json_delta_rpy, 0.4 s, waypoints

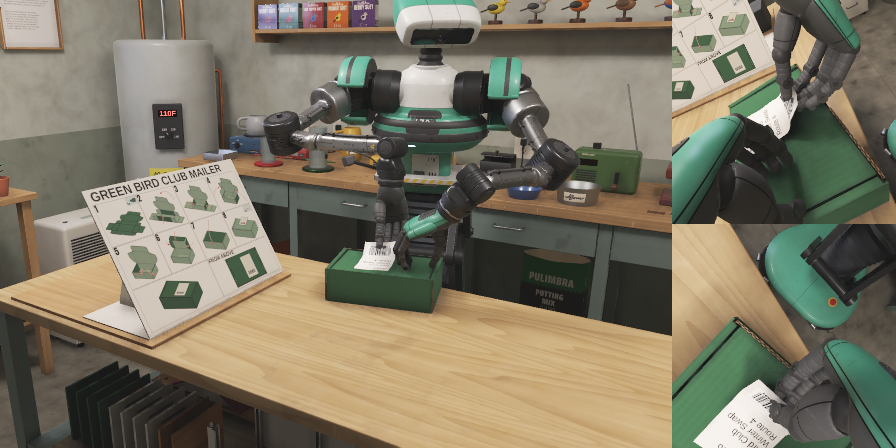R 453 -34 102, 69 6 -72, -72 -7 -69, 0, tips 15 42 124, 20 53 125, 4 52 125, -12 48 122, -28 50 109. L 503 67 90, -16 -2 -99, 1 100 -2, 36, tips 15 -21 124, 21 -72 125, 4 -72 125, -13 -73 122, -27 -75 109. Base. Camera 1717 240 522, -92 -28 -28, -29 96 0

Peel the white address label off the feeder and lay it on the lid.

{"right": {"position": {"x": 1.5, "y": -1.0, "z": -1.5}, "rotation": {"roll": -0.1, "pitch": 1.4, "yaw": 0.2}, "grip": 0.01, "thumb": {"thumb_x": 0.8, "thumb_y": 12.3, "thumb_z": -4.7}, "index": {"index_x": 0.3, "index_y": -7.1, "index_z": -3.2}, "middle": {"middle_x": -0.1, "middle_y": -4.5, "middle_z": -2.6}, "ring": {"ring_x": 0.0, "ring_y": -0.1, "ring_z": 0.0}, "little": {"little_x": 0.1, "little_y": 0.0, "little_z": 0.0}}, "left": {"position": {"x": 0.0, "y": 0.3, "z": 2.7}, "rotation": {"roll": 0.7, "pitch": 0.5, "yaw": 0.1}, "grip": 0.44, "thumb": {"thumb_x": 0.1, "thumb_y": 0.7, "thumb_z": 0.0}, "index": {"index_x": 0.0, "index_y": -0.3, "index_z": -0.2}, "middle": {"middle_x": -1.0, "middle_y": -10.5, "middle_z": 3.0}, "ring": {"ring_x": 0.0, "ring_y": -1.0, "ring_z": 0.0}, "little": {"little_x": 0.1, "little_y": 0.2, "little_z": 0.0}}, "base": {"forward": 0.1, "left": 0.1, "turn_left": 0.0}}
